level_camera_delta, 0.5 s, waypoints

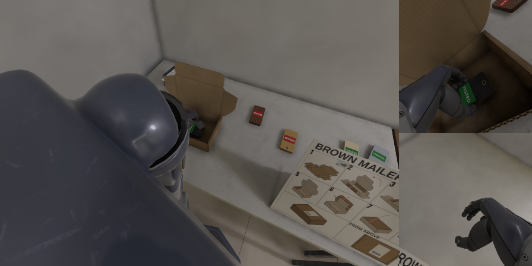R 419 297 140, 18 34 92, 7 -94 33, 47, tips 15 16 125, 24 77 125, 6 77 125, -10 40 66, -22 39 60. L -41 663 490, 0 100 -1, -41 -1 -91, 52, tips 15 -13 124, 21 -80 125, 4 -80 125, -13 -80 122, -27 -75 110. Base. Head 56 55. Camera 688, 0 82 57, 100 0 0

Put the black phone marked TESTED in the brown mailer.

R501500500500500500499t500499500i500499500m499500500r500500501l500500500 L501505500500500500501t500502500i500498500m500498500r500498500l500498500 B501500500 E500500
